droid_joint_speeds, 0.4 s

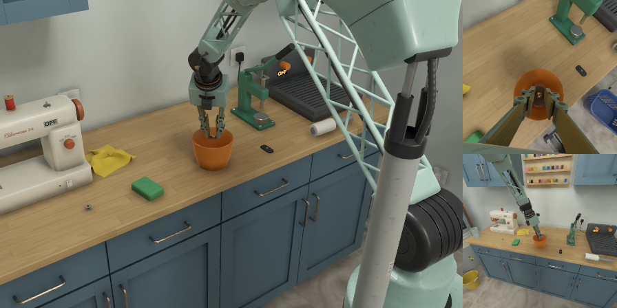R joints 3 47 95 150 -27 -113, 940 -127 143, 23 -24 -94, -71 -70 0, 27. Torso joints 266. Camera -395 814 1093, 67 -51 -54, -60 -80 2

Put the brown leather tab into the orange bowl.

[0.04, 0.25, -0.08, -0.20, 0.15, 0.18, 0.90, 0.000]
